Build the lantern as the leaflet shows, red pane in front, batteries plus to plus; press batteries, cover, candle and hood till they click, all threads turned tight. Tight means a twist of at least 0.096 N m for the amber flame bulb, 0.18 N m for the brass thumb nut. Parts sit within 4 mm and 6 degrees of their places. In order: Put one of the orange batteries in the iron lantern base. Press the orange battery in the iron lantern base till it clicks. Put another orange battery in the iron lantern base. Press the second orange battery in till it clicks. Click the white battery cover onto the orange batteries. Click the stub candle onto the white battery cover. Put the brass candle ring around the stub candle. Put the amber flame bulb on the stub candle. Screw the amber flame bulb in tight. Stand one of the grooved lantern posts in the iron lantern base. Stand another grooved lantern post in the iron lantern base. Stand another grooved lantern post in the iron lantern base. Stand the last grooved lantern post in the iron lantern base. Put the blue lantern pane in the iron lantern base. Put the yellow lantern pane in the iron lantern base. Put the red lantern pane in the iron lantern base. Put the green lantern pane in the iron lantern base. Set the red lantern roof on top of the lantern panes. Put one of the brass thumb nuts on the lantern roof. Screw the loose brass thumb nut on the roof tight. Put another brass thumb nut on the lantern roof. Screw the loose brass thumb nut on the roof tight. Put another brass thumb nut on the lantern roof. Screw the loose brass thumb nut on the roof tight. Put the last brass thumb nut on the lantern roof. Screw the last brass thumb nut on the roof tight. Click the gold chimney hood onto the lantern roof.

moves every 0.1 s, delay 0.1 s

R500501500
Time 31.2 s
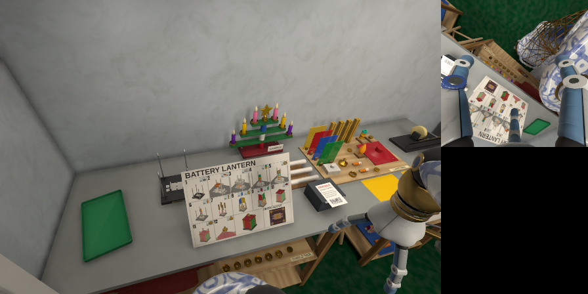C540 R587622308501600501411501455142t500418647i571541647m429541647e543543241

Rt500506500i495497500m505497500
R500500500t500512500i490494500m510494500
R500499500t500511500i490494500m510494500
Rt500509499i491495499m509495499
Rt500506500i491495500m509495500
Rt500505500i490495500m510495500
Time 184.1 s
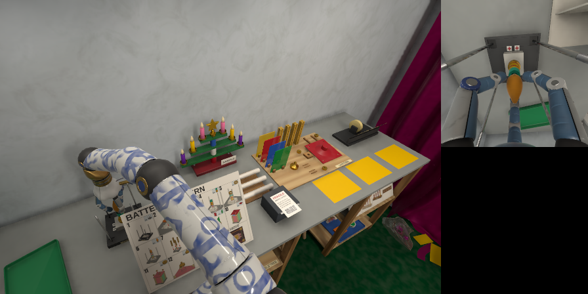C540 R399679373500600500496500400033t500475646i521512647m479513647e466594332

R501501501500448500500
R500501501500458500500
R500501501500471500500t500502500i497499500m503498500
R500501500500484500500t500504500i495498500m505497500
Rt500504500
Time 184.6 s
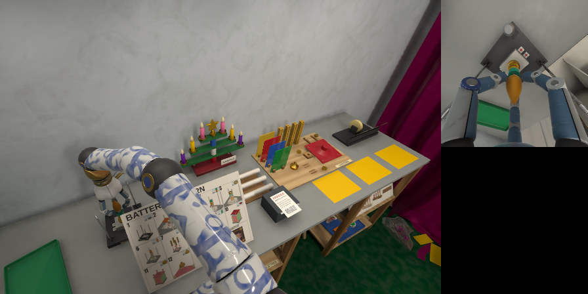C540 R400679373500600500565500424031t500476646i520512647m480512647e468595334

Rt500504500i496497500m501499499
Rt500504500i496497500m500500499
Rt500501500i499499500m503498499
Rt500504498i495497497m509495497
Rt500507497i491494495m513492495
Ri490494495
Rt500507497
Rm511494495
Ri491495495
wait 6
R501501501
hold
hold
R501501500500513500500t500509496i488494494m514492493
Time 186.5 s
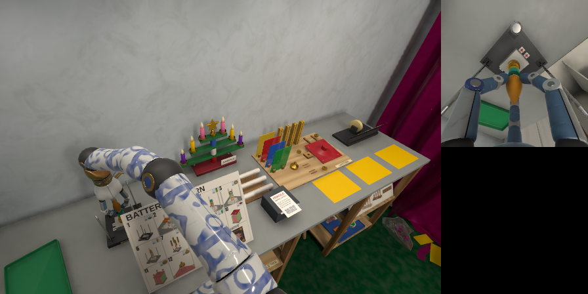C540 R400679373500600500566500425023t500480646i516509646m482510647e468595334

R501501500500527500500t500510495i487493493m515491492
R501501500500540500500
R501501500500549500500
R501501500501554499500m514491493
R500501500500555499500e497498496
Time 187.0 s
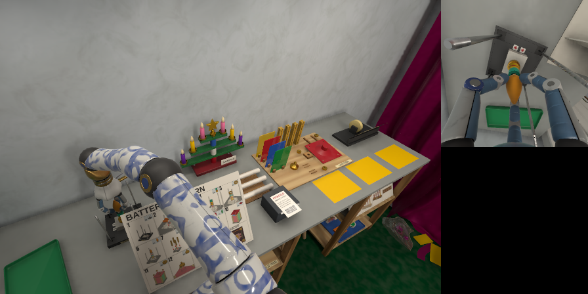C540 R400679373499600499518499402022t500481646i516509646m483511647e467594333

R500501500500554499500
R501501500500552499500
R500501500501542500500
R500501500500530500500t500507497i490495495m510492495
R501501500500516500500t500502499i496498499m504497499
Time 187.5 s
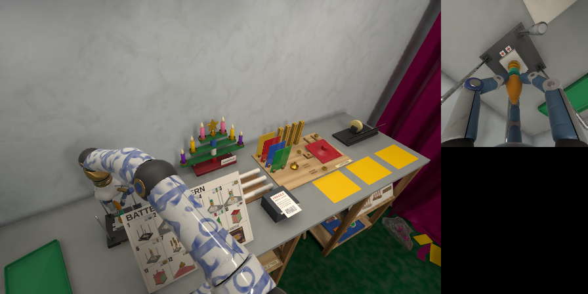C540 R399679373499600500431499427022t500481646i516509646m483511647e465593330

Rt500499500i500501500m499500500
Rt500499500i501501500m499501500
Rt500498500i501501500m498501500
R500501500t500497500i502501500
Ri502501500m498501500
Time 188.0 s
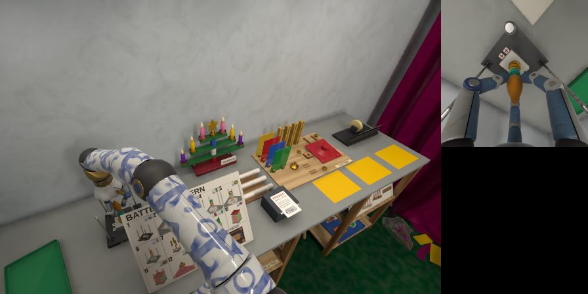C540 R399679373499600500422499438027t500479646i518511647m480513647e465592330

Rt500499500
Ri502501499
Rt500499501i502501500
Rm499499499
hold
Rt500499500
Ri501500500
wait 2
R500501500500487500500
